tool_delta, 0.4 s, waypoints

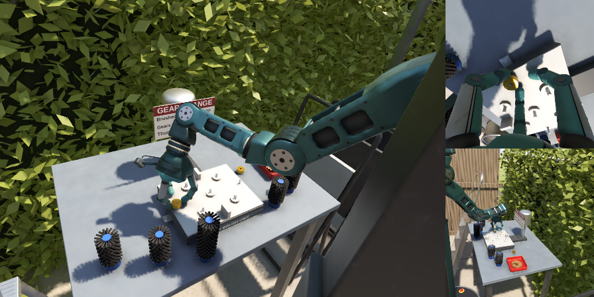R -82 566 551, 0 100 0, 47 0 88, 37, tips 0 -29 153, 23 13 152, -22 13 152. Base. Camera 624, 6 57 82, 100 -10 0

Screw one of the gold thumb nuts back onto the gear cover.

R487488502500500500498t500502499i499500500m499500500 B500500500
